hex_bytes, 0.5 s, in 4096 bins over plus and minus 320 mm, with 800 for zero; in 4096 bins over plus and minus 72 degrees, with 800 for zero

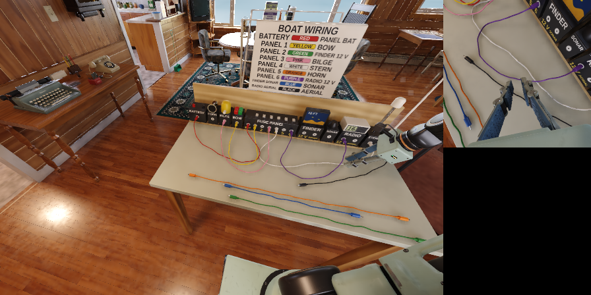R 540 526 436, -24 91 34, 50 -18 85, 22. Base. Camera 637, 0 72 70, 100 0 0

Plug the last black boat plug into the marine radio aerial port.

9BA5C88F89F3899597D70800800800
